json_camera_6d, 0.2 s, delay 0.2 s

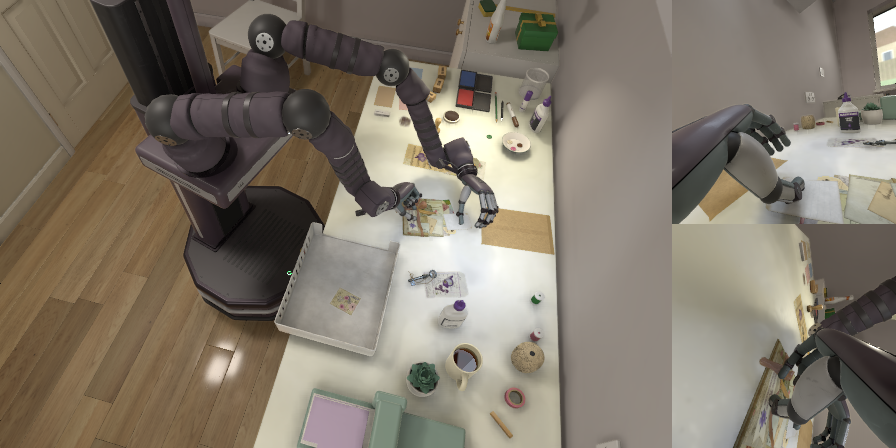R 245 -38 1367, 61 52 60, 18 -83 53, 12, tips 12 21 139, 15 61 138, 7 35 73, -9 33 63, -22 33 57. L 413 -6 1325, -14 99 7, -53 -13 84, 50, tips 16 -10 139, 21 -75 141, 4 -75 141, -12 -75 136, -28 -77 121. Camera 1131, 0 -55 -83
{"right": {"position": [0.245, -0.038, 1.367], "rotation": [-0.770, 0.220, 0.598, 0.178, -0.827, 0.534], "gripper": 0.012, "thumb": [0.012, 0.021, 0.139], "index": [0.015, 0.061, 0.138], "middle": [0.007, 0.035, 0.073], "ring": [-0.009, 0.033, 0.063], "little": [-0.022, 0.033, 0.057]}, "left": {"position": [0.413, -0.006, 1.325], "rotation": [-0.837, -0.086, -0.540, -0.528, -0.132, 0.839], "gripper": 0.050, "thumb": [0.016, -0.010, 0.139], "index": [0.021, -0.075, 0.141], "middle": [0.004, -0.075, 0.141], "ring": [-0.012, -0.075, 0.136], "little": [-0.028, -0.077, 0.121]}}

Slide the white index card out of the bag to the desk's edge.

{"right": {"position": [0.243, -0.034, 1.370], "rotation": [-0.776, 0.217, 0.592, 0.179, -0.824, 0.537], "gripper": 0.011, "thumb": [0.015, 0.022, 0.139], "index": [0.015, 0.061, 0.140], "middle": [0.007, 0.036, 0.072], "ring": [-0.009, 0.034, 0.063], "little": [-0.022, 0.033, 0.057]}, "left": {"position": [0.418, -0.017, 1.334], "rotation": [-0.832, -0.059, -0.552, -0.544, -0.115, 0.832], "gripper": 0.053, "thumb": [0.010, -0.008, 0.139], "index": [0.021, -0.075, 0.141], "middle": [0.004, -0.075, 0.141], "ring": [-0.012, -0.075, 0.136], "little": [-0.028, -0.077, 0.121]}}
